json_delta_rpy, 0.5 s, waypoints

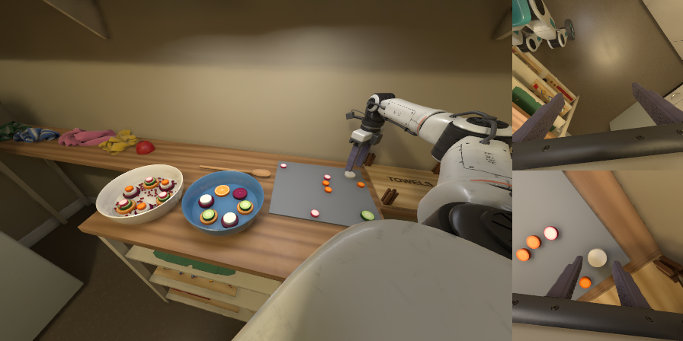R 277 -764 913, 0 0 -100, -21 -98 0, 56. L 304 447 1235, 0 0 -100, 0 100 0, 128. Base. Head -43 38. Camera 133 -59 1343, 58 -54 -61, -68 -73 0

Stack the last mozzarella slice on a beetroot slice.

{"right": {"position": {"x": 0.0, "y": -0.6, "z": -41.9}, "rotation": {"roll": 0.0, "pitch": -0.1, "yaw": 0.0}}, "left": {"position": {"x": 0.2, "y": -0.1, "z": 0.0}}, "head": {"pan": 0.1, "tilt": 0.0}}
